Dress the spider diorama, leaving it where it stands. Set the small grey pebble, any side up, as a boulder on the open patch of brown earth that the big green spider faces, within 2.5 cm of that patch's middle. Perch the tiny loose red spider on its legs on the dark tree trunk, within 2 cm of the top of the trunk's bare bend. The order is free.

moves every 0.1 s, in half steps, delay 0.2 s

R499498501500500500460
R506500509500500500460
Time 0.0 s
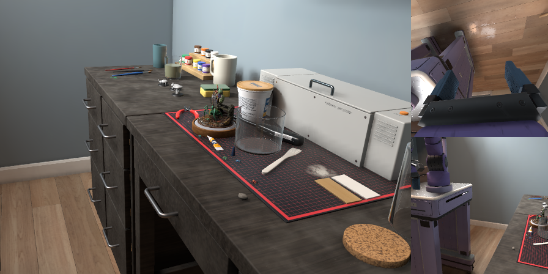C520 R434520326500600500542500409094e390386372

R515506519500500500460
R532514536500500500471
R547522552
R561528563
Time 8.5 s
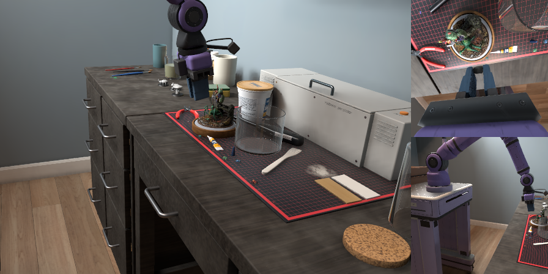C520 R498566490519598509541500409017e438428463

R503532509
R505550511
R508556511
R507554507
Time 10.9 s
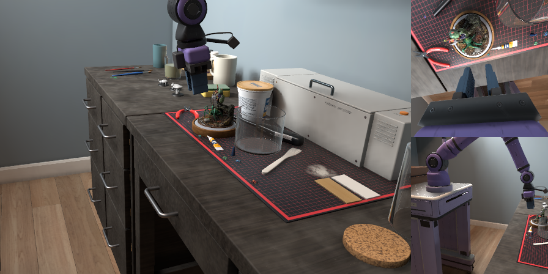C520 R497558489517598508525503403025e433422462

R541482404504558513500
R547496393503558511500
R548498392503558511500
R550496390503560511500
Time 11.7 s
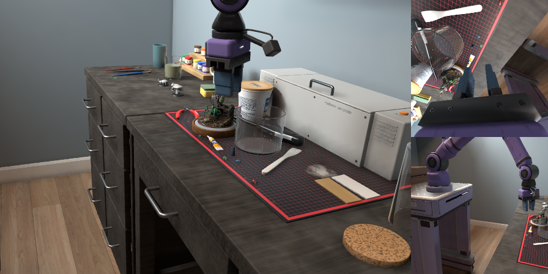C520 R515553447504600503439505421025e443425448

R538532416497554508500
R525562442499534504500
R513584471
R504588490499500499500
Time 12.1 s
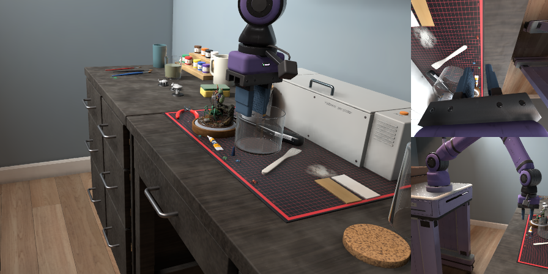C520 R524561429499600502414500448025e452436444

R500574497
R499552501
R497536500
R497516500
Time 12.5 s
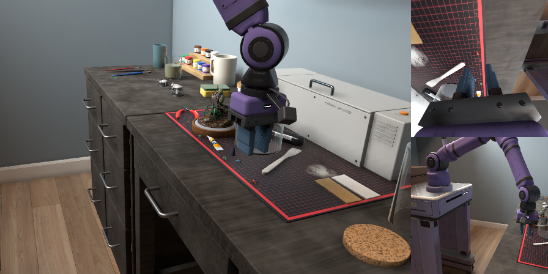C520 R524577427499600501414500449025e458448443

R497504500
hold
hold
hold
hold
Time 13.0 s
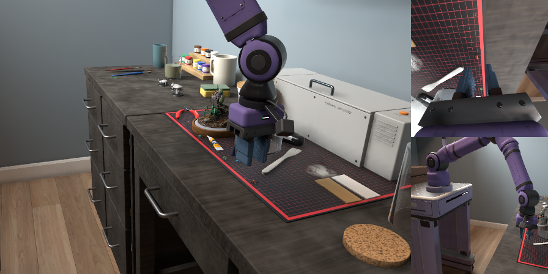C520 R524580428499600501414500449025e459449442

R499496501
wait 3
R500512500500500500495
R501530501
R501540501
R501540501
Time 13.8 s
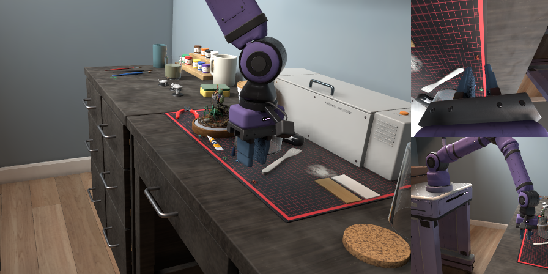C520 R525583428499600501414500448020e460452442

R500532500
R499522501
R499508501
R499502501
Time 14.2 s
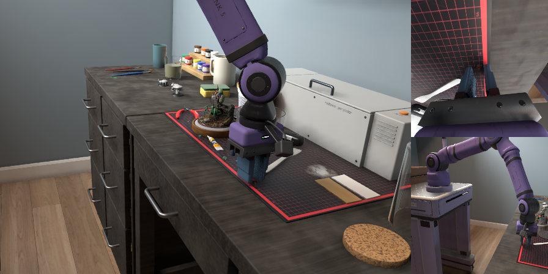C520 R525590428499600501414500449020e462458442

hold
hold
R497500500
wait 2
R497500500500500500497
hold
R497500500500500500497
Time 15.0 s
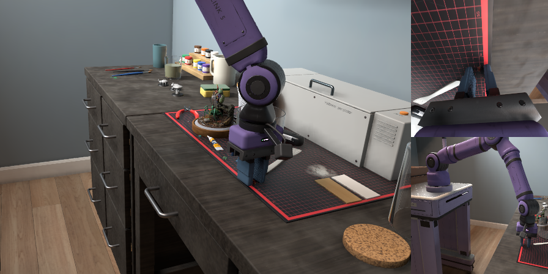C520 R525591428499600501414500449020e462458442

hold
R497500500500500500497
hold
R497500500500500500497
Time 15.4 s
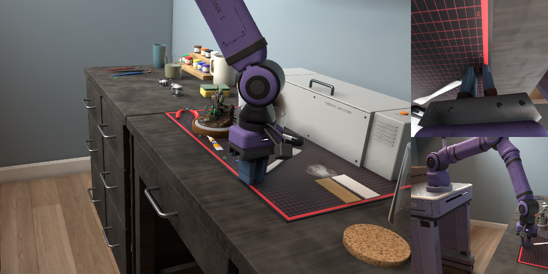C520 R525591428500600501414500449013e462458442

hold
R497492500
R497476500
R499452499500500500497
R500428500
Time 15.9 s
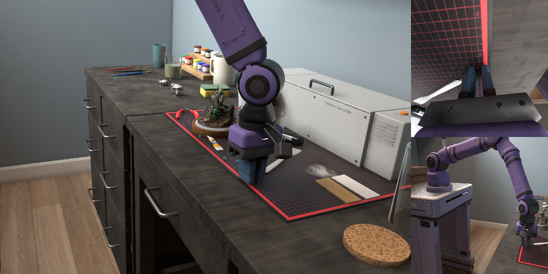C520 R525589428499600501414500449013e461457442

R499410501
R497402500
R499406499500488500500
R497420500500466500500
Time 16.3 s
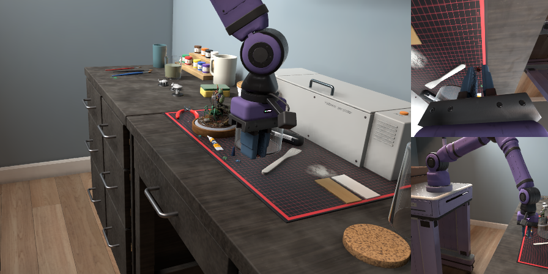C520 R525571428500600501414500449013e456444443

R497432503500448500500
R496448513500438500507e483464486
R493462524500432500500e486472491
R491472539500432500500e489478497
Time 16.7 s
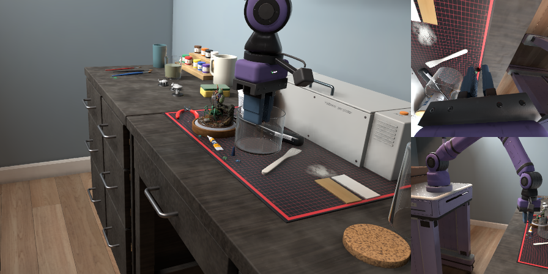C520 R525557429500600501437500422013e451433440

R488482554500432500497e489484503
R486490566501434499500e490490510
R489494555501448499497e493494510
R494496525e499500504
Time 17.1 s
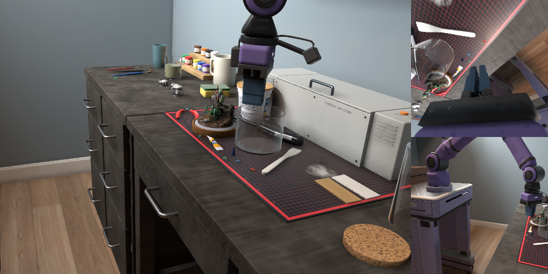C520 R523553440500600501484501401005e449429440

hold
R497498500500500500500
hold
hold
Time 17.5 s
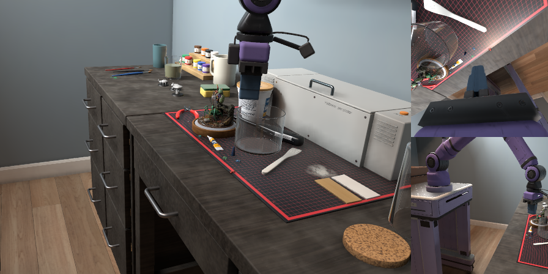C520 R522553443500600501494501400000e448428441

R500512497500494500500
R502528493500488500500
R502550487499480499500
R503564483500472497500
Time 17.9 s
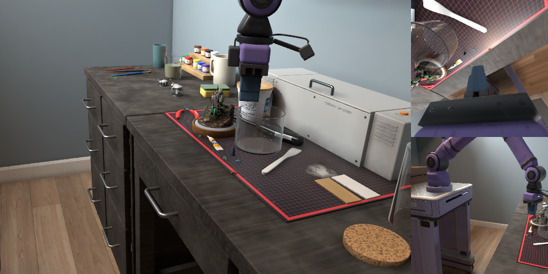C520 R523556443500600501499501400000e450431440

R505584479500466497500
R506590477500464497500
R503586486500472497500
R502572490499482499500
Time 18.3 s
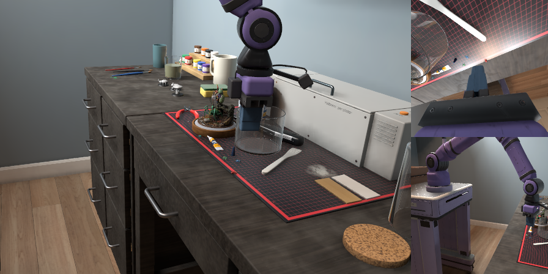C520 R524574439501600501523500403000e457442435

R499556496500490500500
R499542499
R497530500
R499522501
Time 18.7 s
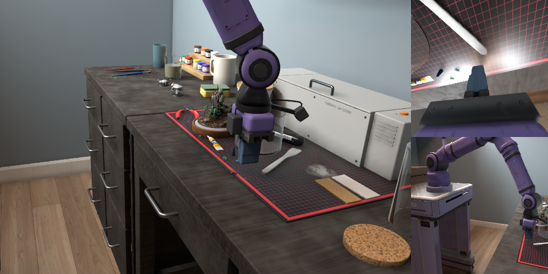C520 R524587437501600501531500405000e462452433

R500510500
hold
hold
R497496500
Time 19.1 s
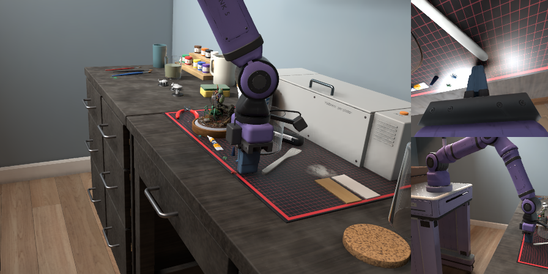C520 R524590437501600501531500405000e463455433

hold
R494498500
R493498498
R493496498
R493496498
R492498500
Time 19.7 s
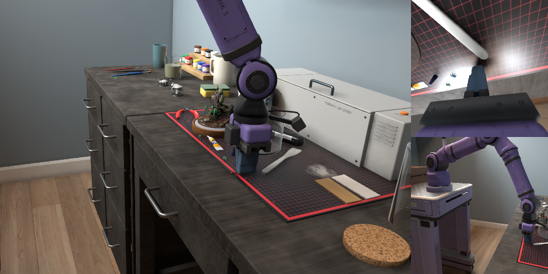C520 R524590437501600501531500405000e463454433

R493498498
R493498498
R493496498
R493496498
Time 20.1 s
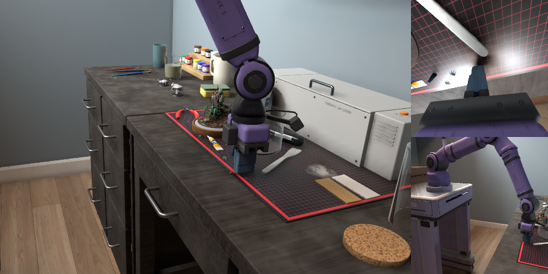C520 R522590437501600501531500405000e462454433

hold
R496498499
R494496500
R494494500
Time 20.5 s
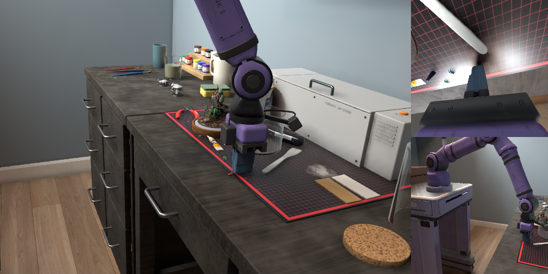C520 R522590437501600501531500405000e462453433

R494494500
R496494499
R496494499
R493494498
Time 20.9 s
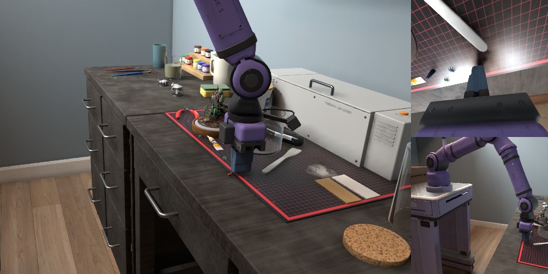C520 R521589436501600501531500405000e462452433

R493494498
R496494499
R496494499
R493496498
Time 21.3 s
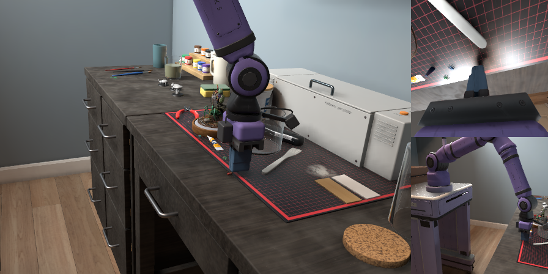C520 R520589436501600501531500405000e462451432

R492496497
R492496497
R492496500
R492498500
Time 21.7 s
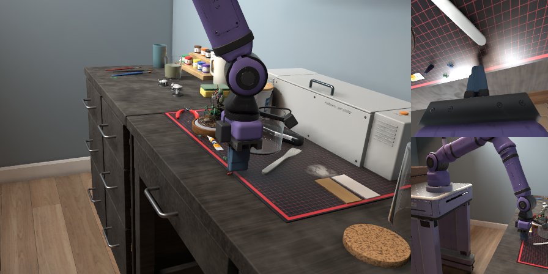C520 R519588436501600501531500405000e461450432

R492498497
R492498497
R493498498
hold
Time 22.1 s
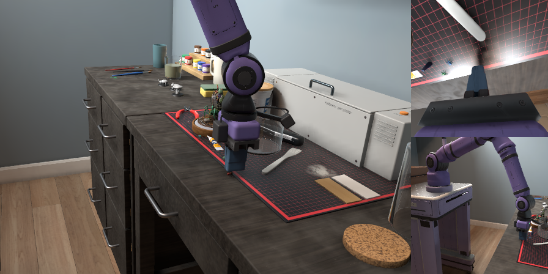C520 R517588435501600501531500405000e461449432

hold
hold
R503496500500504500500
R508494503499508499500
R514494506
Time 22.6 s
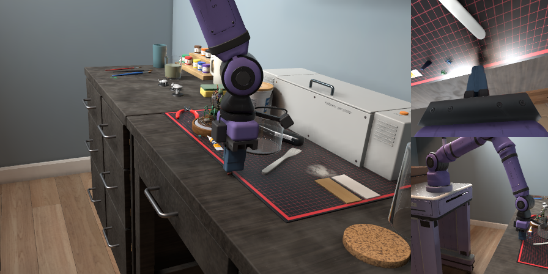C520 R517588435501600501530500405000e461449432

R517496509
R518498505
R517500506
R513504504
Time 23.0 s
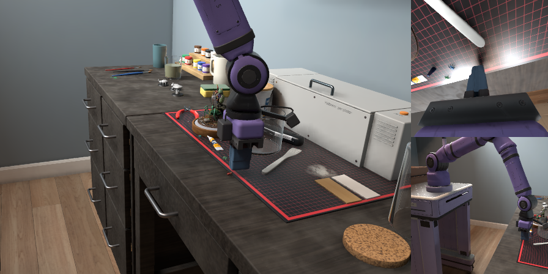C520 R521588436502600500528500404000e461451434

R506508503
R501508499
R496504499
R493502498
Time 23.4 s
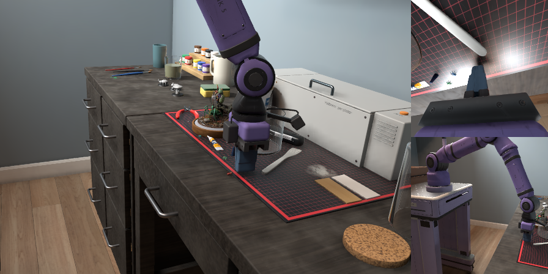C520 R523590437502600500528500404000e462454434

R493500498
R493498498
R493496498
hold
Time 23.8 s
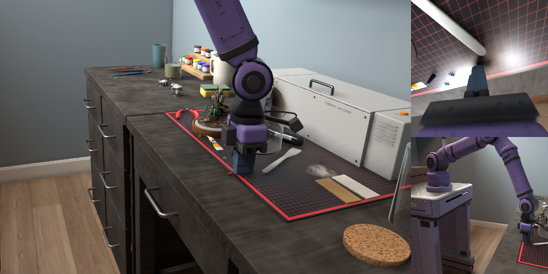C520 R522591437502600500528500404000e462453434

R497498500
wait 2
R496498501
hold
R494496500
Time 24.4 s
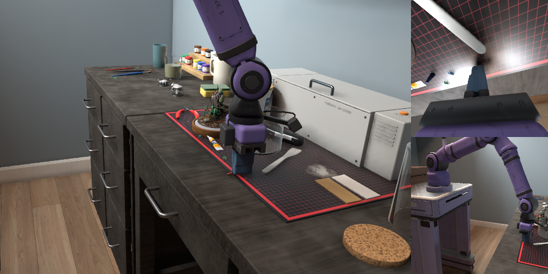C520 R521591436502600500528500404000e462453434

R494496500
R494496500
R494496500
R496494499
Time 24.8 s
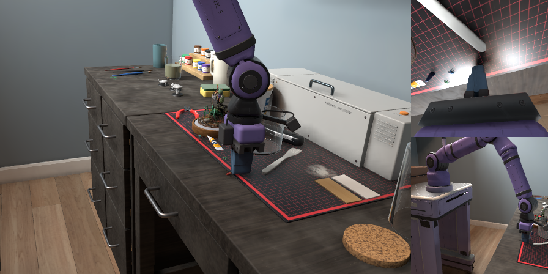C520 R521590437502600500528500404000e462453434

R496494499
R494496500
R494496500
R494494500
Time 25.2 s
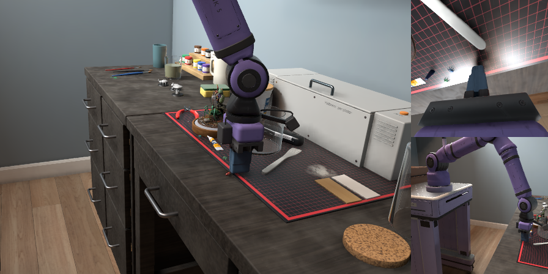C520 R520590436502600500528500404000e462452434

R496494499
R494494497
R493496498
R493496498
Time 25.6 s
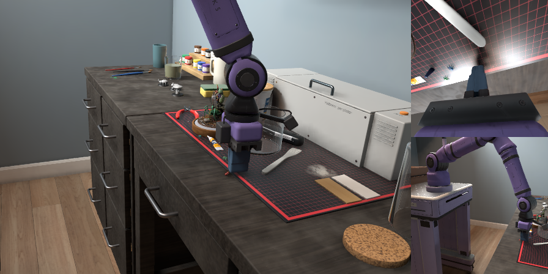C520 R519589436502600500528500404000e461451433

R494496500
R494496500
R494496500
hold
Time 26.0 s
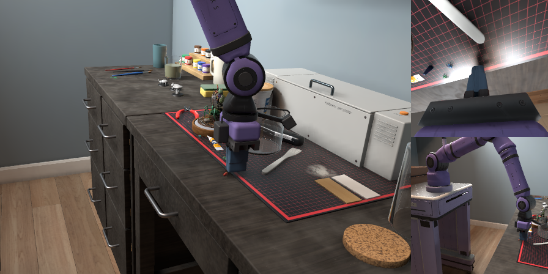C520 R518589436502600500528500404000e461450433

hold
R497498500
hold
R496498499500500500521
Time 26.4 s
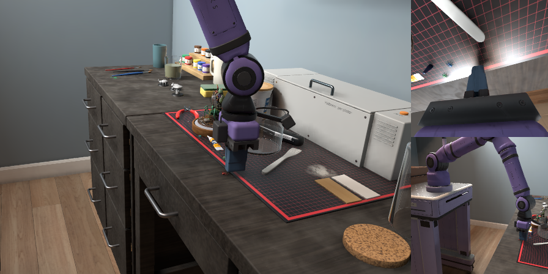C520 R518589436502600500528500404000e461450433

R482494495501494501500
R466490494501486501500
R461496491499484501500
R463504491499486501500
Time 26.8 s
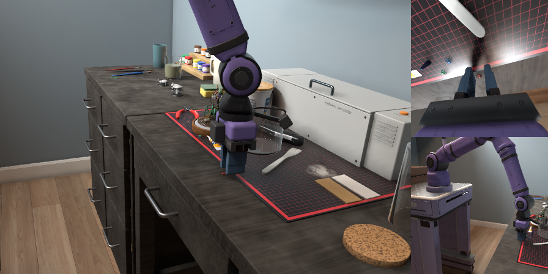C520 R514588435501600501532500405021e461448431

R477512494
R489514497
hold
R499500501
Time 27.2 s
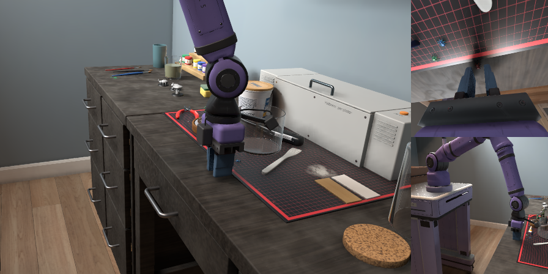C520 R509591434500600500538500408021e461447431

hold
hold
R499498499500500500497
hold
R497498500500500500497
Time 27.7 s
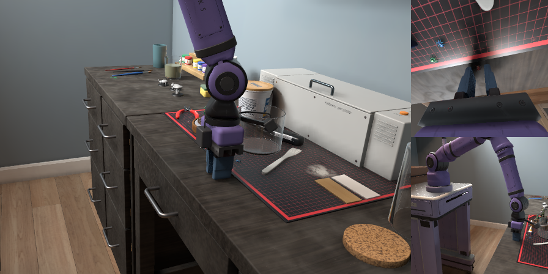C520 R509591434500600500538500408018e461448430

hold
R499496501500500500497
hold
R500498500500500500497
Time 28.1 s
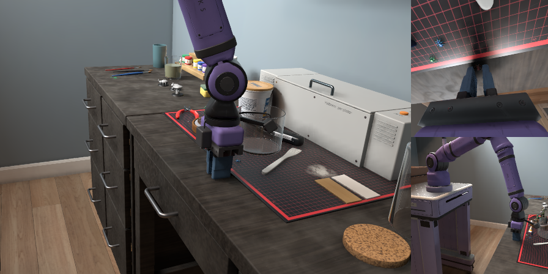C520 R509591434500600500538500408013e461448430

hold
R497496500
R499488499500506500500
R501480499500518500500
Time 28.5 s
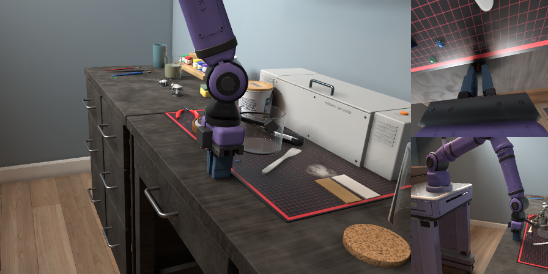C520 R509591434500600500538500408013e461448430

R503478497500538500500
R503482494500556500500
R504486493500564500500
R507488493499566499500
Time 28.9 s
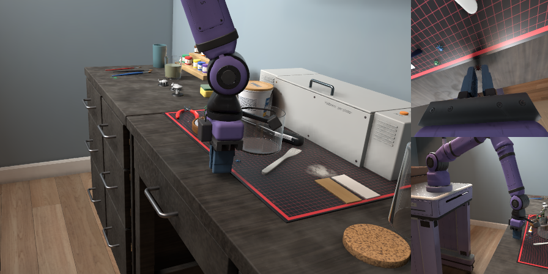C520 R510587433500600500512500401013e459445433

R509490494500566497500
R509494497503564494500
R510494496506566494500
R510494496506566494500
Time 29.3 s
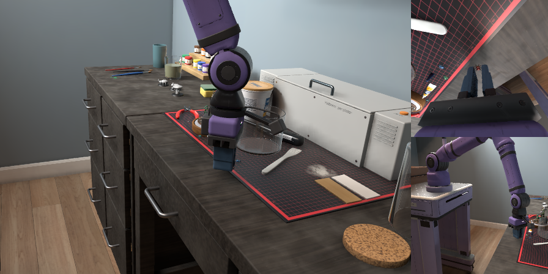C520 R512586432502600501464502407013e458445437

R511494495506566494500
R513496496506566494500
R511496495507564496500
R510496496509566497500
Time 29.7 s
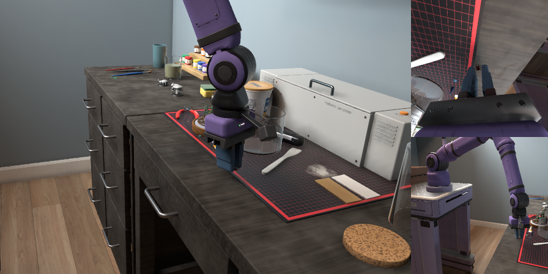C520 R515585431507600503423507436013e458446440

R511496495509564497500e498508518
R511496497510564496500
R511494497510564496500
R511494495511566497500
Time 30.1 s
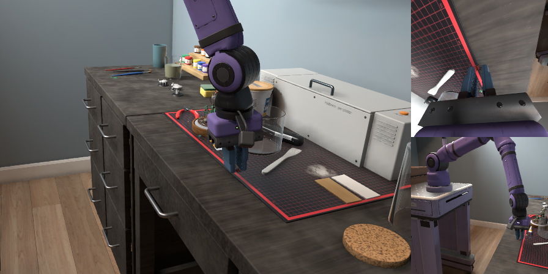C520 R518585430511599506403512481013e458447443

R510498496511564497500
R507498496511564497500
R506498494513564499500
R506500494516564499500
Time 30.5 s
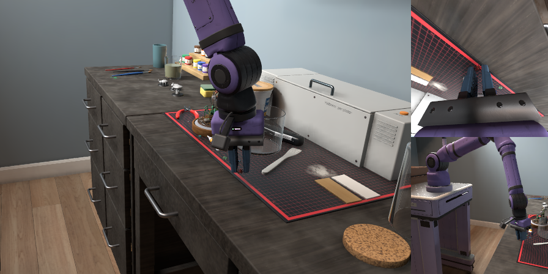C520 R520585429516598507406513530013e457448444

R507504493520556492500
R509504494524550482500
R507502490522540482500e518480372
R504498493517528486500e510492410
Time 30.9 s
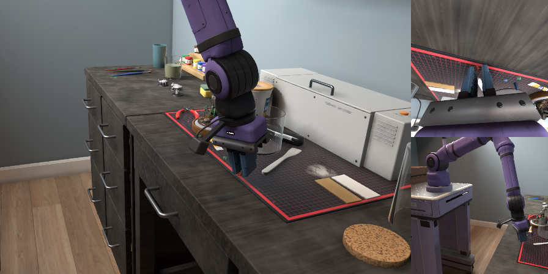C520 R522586427526596513429510569013e460446433

R500502497516522490500e505502470
R500502497516522490500e501508521
R500502497516522488500e499514548
R503500494517524489500e499514540
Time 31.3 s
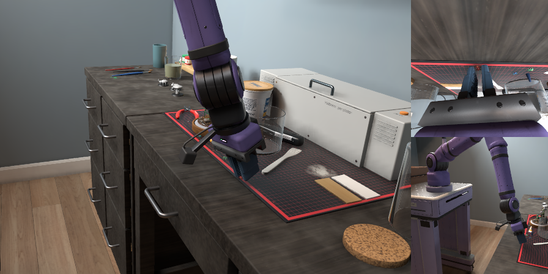C520 R523587426537591518444506583013e461446425

R503500494517522489500e501514521
R501500496510514493500e503508509
R499498499e501504504
Re501502501
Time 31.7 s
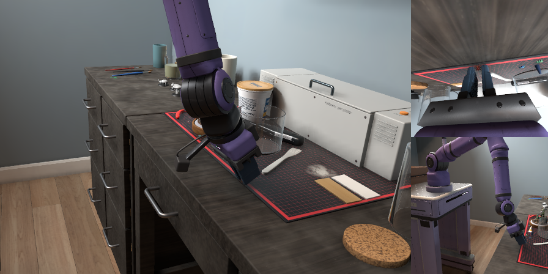C520 R523587425546586522458500591013e461448430

hold
hold
R500502500
R501504501
R499504501
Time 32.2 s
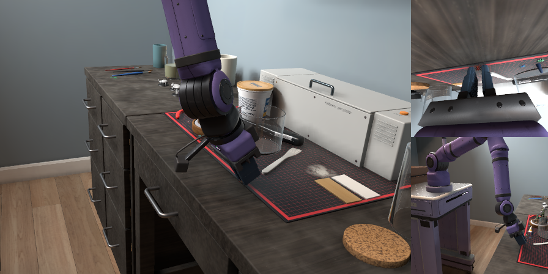C520 R524588425546586521458500591013e461448430

R497502500
hold
hold
hold
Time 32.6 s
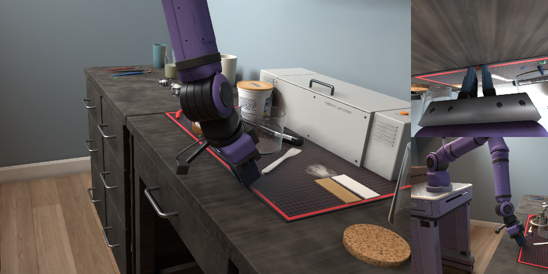C520 R524589425546586521458500591013e461449430

R499498501
R499500501
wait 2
R499498499500500500508
hold
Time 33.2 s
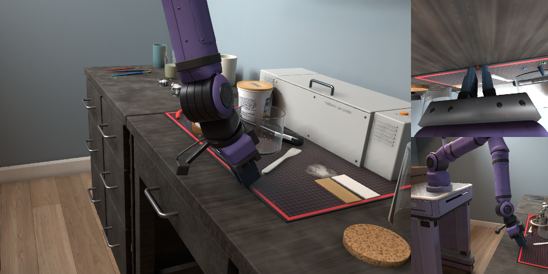C520 R524589425546586521458500591013e462450430

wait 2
R499498501
R497500503498500507500
R497500503496500513500
R497500500494500514500
